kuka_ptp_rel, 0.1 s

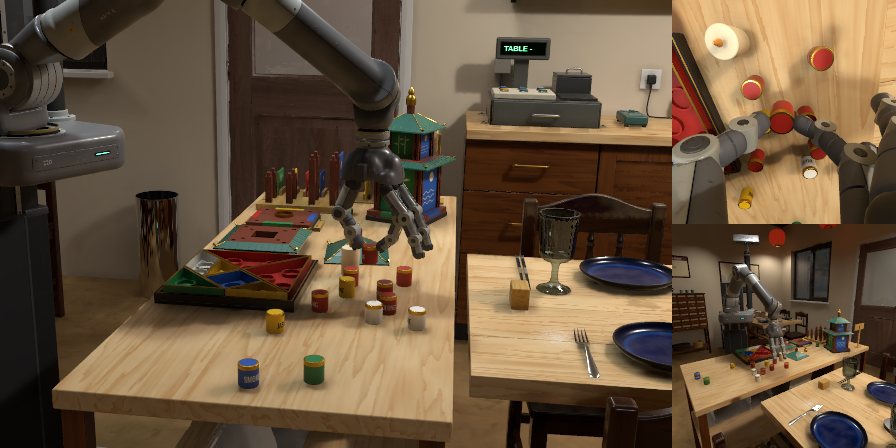R joints -19 52 13 78 -29 60 8, 646 305 101, 1 0 -100, 98 21 1, 24, tips 0 -27 175, 30 98 175, 0 20 177, -30 100 173. Torso joints 818. Base. Camera 1417 -949 515, -54 80 -25, 83 56 2

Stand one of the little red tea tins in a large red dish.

PTP_REL {A1 0.10, A2 -2.75, A3 0.18, A4 5.45, A5 0.95, A6 -3.35, A7 2.01}
GRIP(9.4)
SET_index({index_x 0.0, index_y -2.3, index_z 0.9})
SET_ring({ring_x 0.0, ring_y -1.8, ring_z 1.1})
